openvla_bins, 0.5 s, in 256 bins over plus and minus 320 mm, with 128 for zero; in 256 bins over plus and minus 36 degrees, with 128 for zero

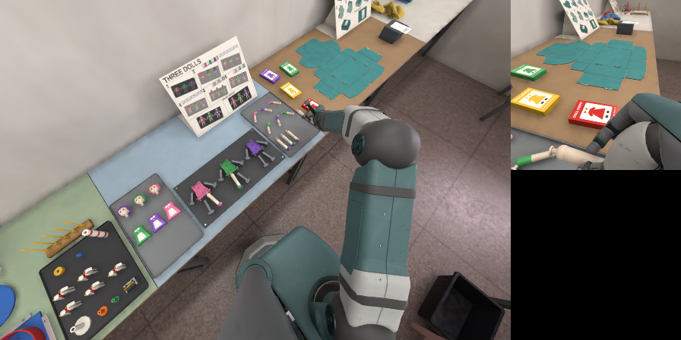R 239 -262 880, -47 -5 88, 75 -56 36, 3, tips 15 34 124, 16 61 125, 6 44 66. Base. Head 53 66. Camera 1601, 0 -41 -91

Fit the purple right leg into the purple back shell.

129 125 127 128 128 129 0 128 128 128 128 128 128 128 128 128 128 128 128 128 128
